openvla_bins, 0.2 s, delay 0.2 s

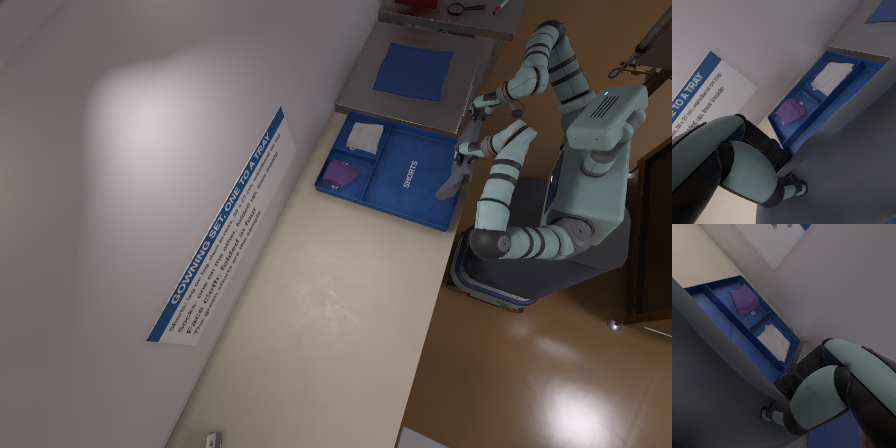R 475 -358 1091, 10 39 92, -92 -32 23, 3, tips 13 23 104, 18 38 104, 4 39 105. L 407 -200 1032, 9 39 92, 92 31 -23, 3, tips 13 -24 105, 18 -40 105, 3 -39 105. Base. Camera 1213, -10 -38 -92

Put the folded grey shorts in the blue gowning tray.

128 128 128 128 128 128 1 128 128 128 128 128 128 128 128 128 128 128 128 128 128 128 0 128 128 128 128 128 128 128 128 128 128 123 129
